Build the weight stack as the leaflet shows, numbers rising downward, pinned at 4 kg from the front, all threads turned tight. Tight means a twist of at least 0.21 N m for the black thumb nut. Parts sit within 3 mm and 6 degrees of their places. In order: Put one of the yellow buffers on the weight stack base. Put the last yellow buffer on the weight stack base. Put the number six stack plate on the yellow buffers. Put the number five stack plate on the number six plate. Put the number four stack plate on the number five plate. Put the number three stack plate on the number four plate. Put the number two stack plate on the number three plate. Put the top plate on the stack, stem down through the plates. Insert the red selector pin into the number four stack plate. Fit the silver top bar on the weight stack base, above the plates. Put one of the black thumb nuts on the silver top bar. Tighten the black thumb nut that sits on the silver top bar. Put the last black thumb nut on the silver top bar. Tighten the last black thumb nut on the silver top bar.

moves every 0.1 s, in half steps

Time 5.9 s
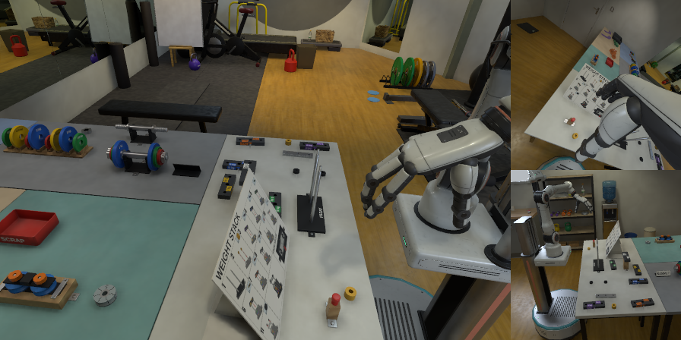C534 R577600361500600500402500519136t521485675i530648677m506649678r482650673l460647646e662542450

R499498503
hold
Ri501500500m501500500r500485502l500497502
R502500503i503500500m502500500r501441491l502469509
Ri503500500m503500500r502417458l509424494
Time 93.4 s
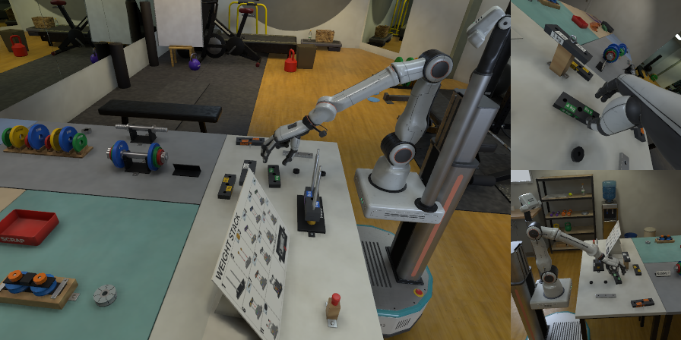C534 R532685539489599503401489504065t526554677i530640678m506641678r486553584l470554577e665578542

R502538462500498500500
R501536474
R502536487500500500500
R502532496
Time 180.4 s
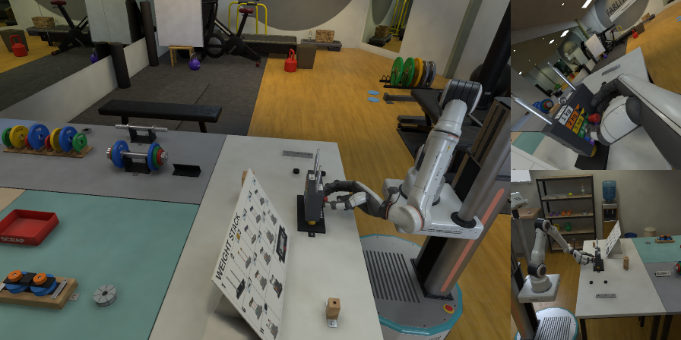C534 R569681472405529509509500600043t521536677i534602678m509597678r486557593l470556584e664587487

R534500499
R547500498i500497500l500500501
R554498497
R551498496
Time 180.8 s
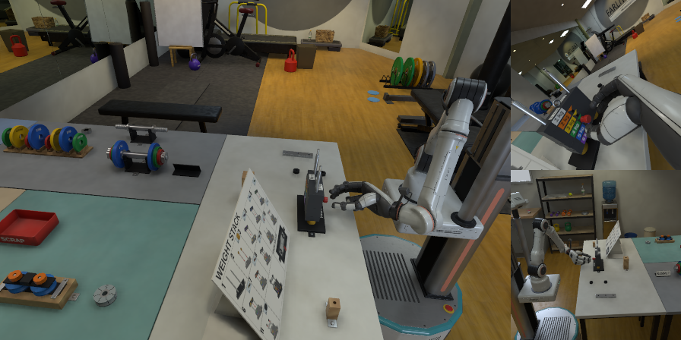C534 R579681471405529509509500600040t521535677i534597678m509597678r486557593l470556585e668586488

R537500497
R522500499
R512500500
R504500502
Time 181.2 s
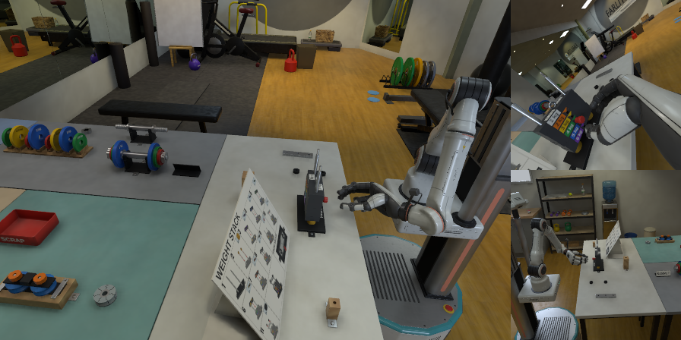C534 R585681471405529509509500600040t521536677i534597678m509597678r486557593l469556585e670585488

hold
hold
Rt501499500i500503501m500499500
Rt500488502i498515503m499489495
Rt500470503i496532503m498470468
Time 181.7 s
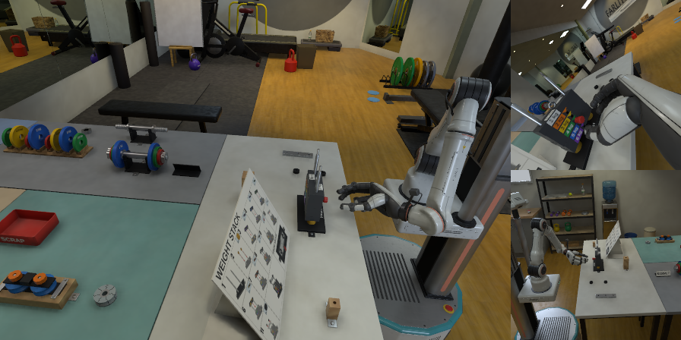C534 R585682471405529509509500600049t521528678i533608680m508589674r486557593l469556585e670585488

Rt500458500i491540499m499468445
Rt501466497i491532495m501483444
Rt501478495i493518495m502495464
Rt500490497m501499485
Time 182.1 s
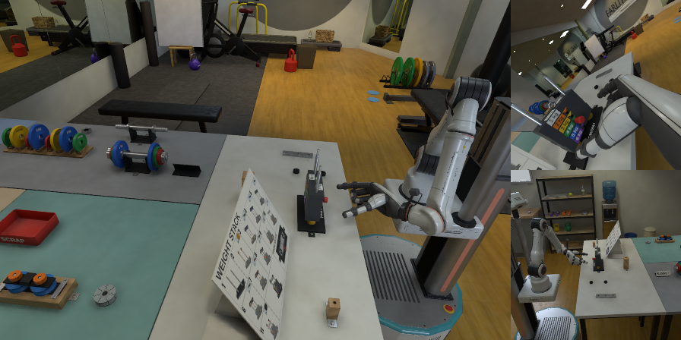C534 R585682471405529509509500600096t522487676i522647676m509562609r486557593l469556585e670585488

Rm500499494
hold
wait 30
R513484502503498501500t500508502i499493502
R524466502505496501500t500513502i499486502
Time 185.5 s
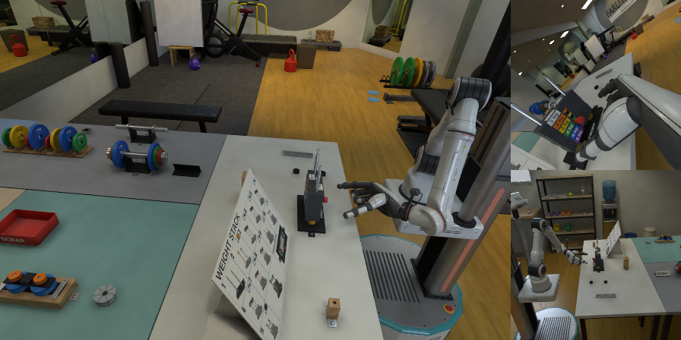C534 R586680471405528509509499600097t521486675i522646677m509562606r486557593l469556585e671585489

R517438506514494504500t500517501i500483501
R502416512520490507500t500512500i500488500
R484400521525488511500t500510500i500489500
R467394528525490516500t500511500i500487500
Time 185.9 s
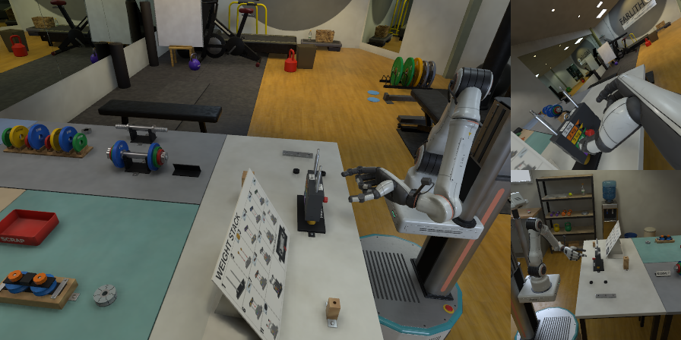C534 R587663473403524505501486599069t521504677i521627678m509562606r486557593l469556585e677580501

R455396535520492519500t500513500i500488500
R449404543514494520500t500511500i500488495
R444414551507494521500t500509498i500488486
R434422558503494521500t500509492i502488479
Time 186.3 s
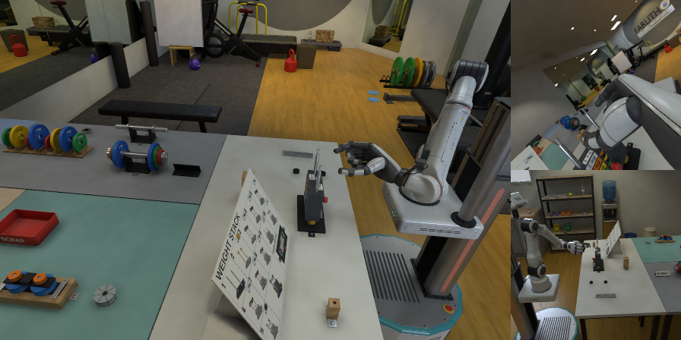C534 R575642481401511500498475597045t521519676i521608672m509562606r486557593l469556585e681578514

R426434563495492519500t500510485i502491485
R419442567489490518500t500507486i501497493
R414452567486484512500t500503491i500499499
R411462567484480509500t501505493
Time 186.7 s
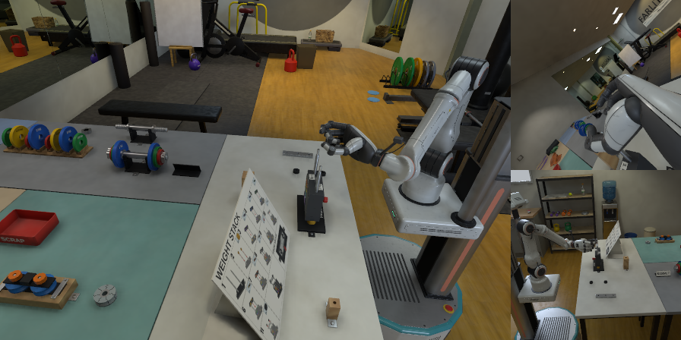C534 R556628494400498491491481598031t522529660i523600656m509562606r486557593l469556585e686578521

R414472563483476503500t501504499i501496499m500500499r500500499l501500499
R415482558484472496500t501501498i500499500m500500499r500500501l501500500
R423494551488470486500t501500500i500498500r500500501
R436508546490472478500t501506497i501495498m500500497r500500497l500500498
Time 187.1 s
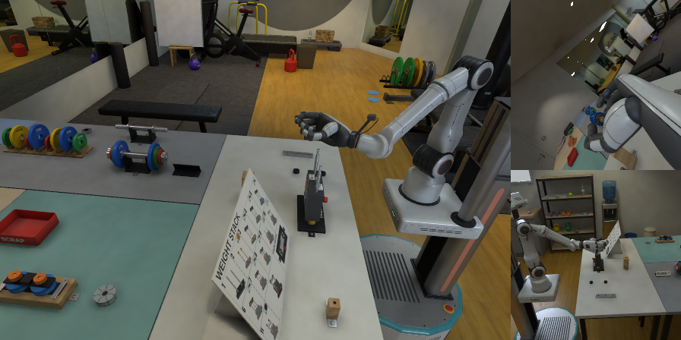C534 R537624505405497470470492595027t523532657i524598656m509562605r486557594l470556585e690578522

R452520541491474473500t500500499i500501500m500500501r500500499l500499500
R463532540493476467500t500500498r500500501
R478544542496480461500m500500502r500500502l500500501
R492552546498482455500
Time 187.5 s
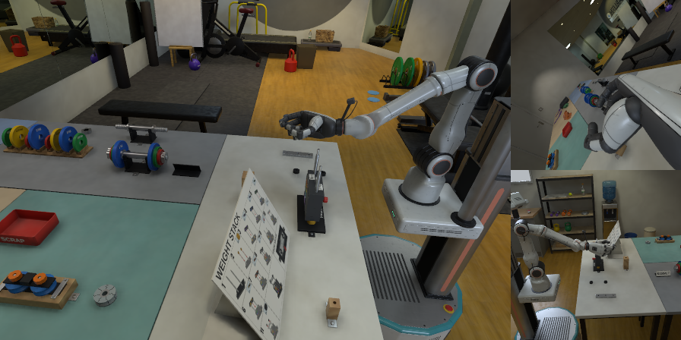C534 R529632512414516452452507588025t523534655i524599656m509562606r486557594l470555585e693578521

R505554550499488457500
R515554554501494458500
R520550551503496461500
R524544551503500466500
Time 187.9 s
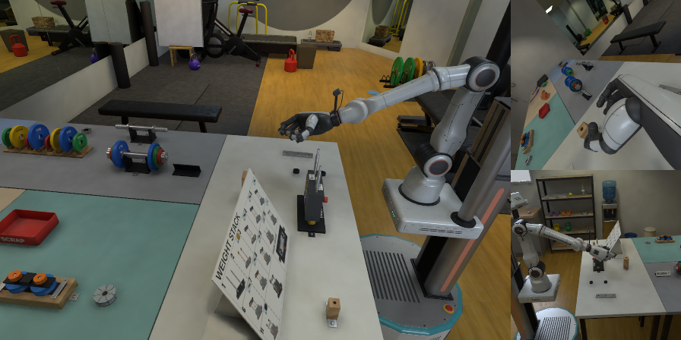C534 R532645520426540446450522584026t523534655i524599656m509562605r486557594l469555585e694578520

R529548559503504466500
R532546560503506466500
R542548566505508460500
R554550578506510455500
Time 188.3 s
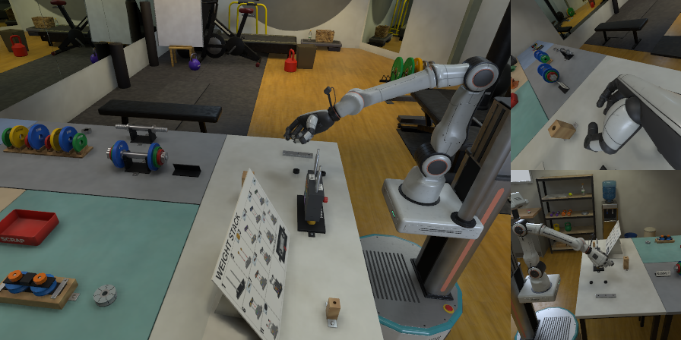C534 R540657533438560449461532586026t523534655i524599656m509562605r486557594l469555585e693578519

R560546581509514456500
R562542580511516455500
R564536581514518455500
R566532584517518453500
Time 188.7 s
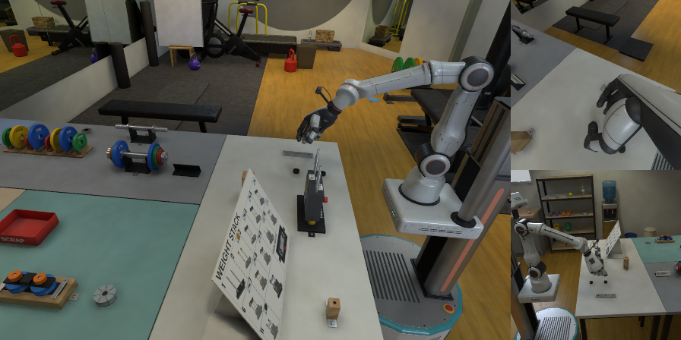C534 R555667551456580460482536592026t523534655i524599656m509562605r486557594l469555585e689578519

R564524583522520453500
R557520580525520456500
R547522579530520455500
R533526573532518459500
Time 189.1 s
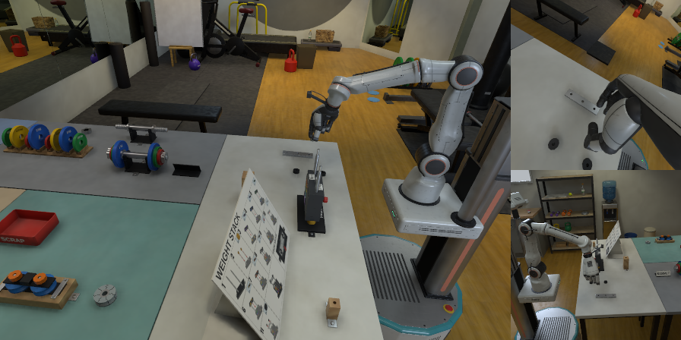C534 R569673570481596480507522597026t523534655i524599656m509562605r486557594l469555585e680578522

R515542558531512466500
R500558541529506474500
R494558522520502486500
R496548509510500494500
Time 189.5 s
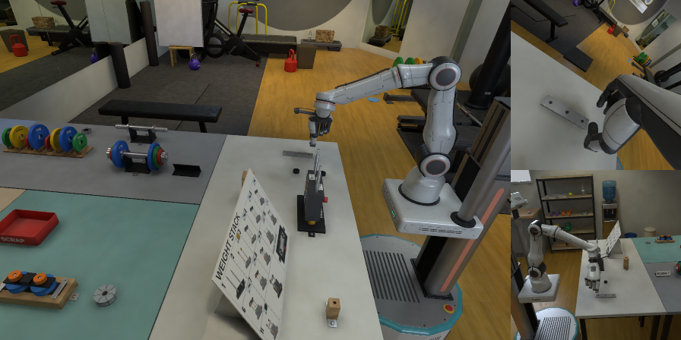C534 R572684581499600499515501599026t523534655i524599656m509562605r486557594l469555585e665580525

R501526502
hold
hold
R500500500
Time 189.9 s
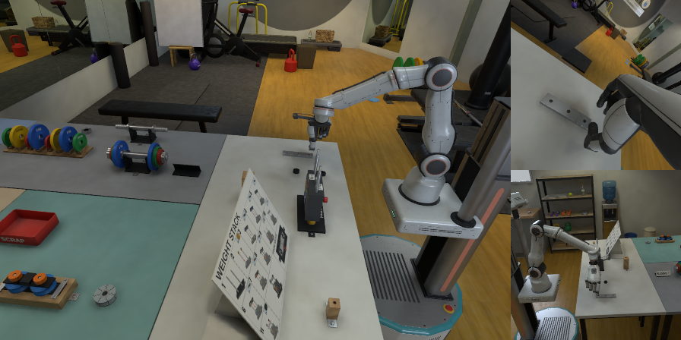C534 R572688581500600501515499599026t523534655i524599656m509562605r486557594l469555585e663581526

hold
R491504500
R479510503
R461520504
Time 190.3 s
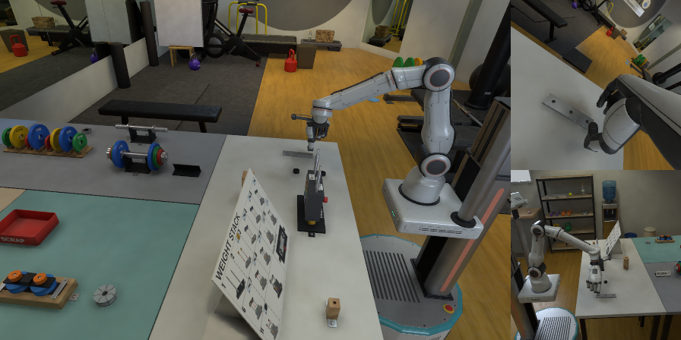C534 R570688582500600501515499599026t523534655i524599656m509562605r486557594l469555585e661582526

R446528506498500501500
R447534505
R464536505
R480534502
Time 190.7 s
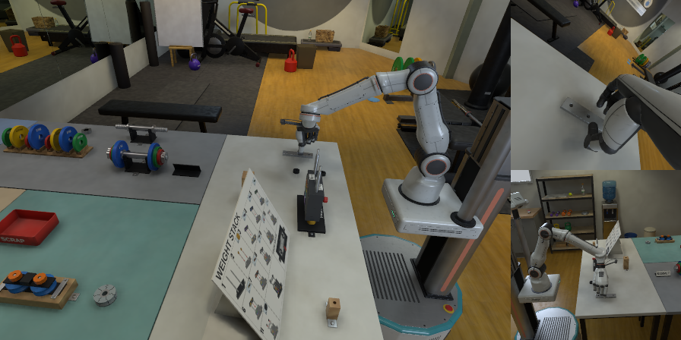C534 R559696583501600500515500599026t523534655i524599656m509562605r486557594l469555585e649586529

R494532501
R502528499
R503522501
R503510501
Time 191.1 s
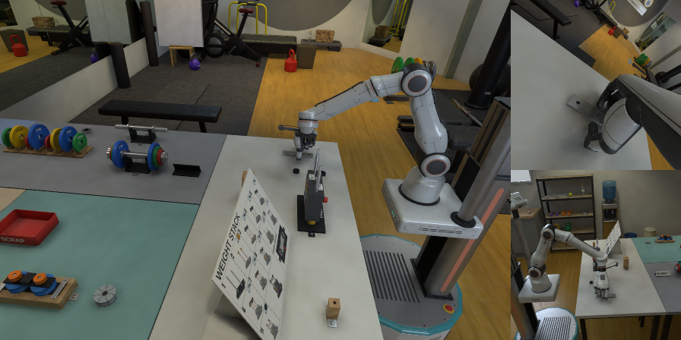C534 R557703583500600500515500599026t523534655i524599656m509562605r486557594l469555585e645588529

hold
R502500499
hold
Rt501505500i500498501
Rt501508500i500496501
